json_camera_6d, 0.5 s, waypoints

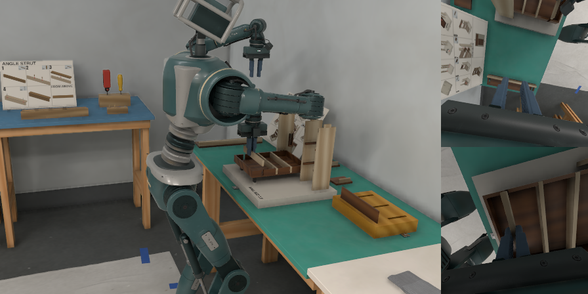R 124 21 1887, -3 95 31, 94 -8 33, 7. L 154 -324 2072, -4 95 32, -94 8 -33, 24. Base. Camera 744, 3 -95 -32
{"right": {"position": [0.124, 0.021, 1.887], "rotation": [-0.340, -0.303, 0.890, 0.940, -0.077, 0.333], "gripper": 0.007}, "left": {"position": [0.154, -0.324, 2.072], "rotation": [0.338, 0.314, -0.887, -0.940, 0.076, -0.332], "gripper": 0.024}, "base": [0.000, 0.000, 0.000]}

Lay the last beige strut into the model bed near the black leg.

{"right": {"position": [0.124, 0.027, 1.889], "rotation": [-0.339, -0.305, 0.890, 0.940, -0.077, 0.332], "gripper": 0.000}, "left": {"position": [0.154, -0.323, 2.072], "rotation": [0.339, 0.313, -0.887, -0.940, 0.082, -0.331], "gripper": 0.024}, "base": [0.000, 0.000, 0.000]}
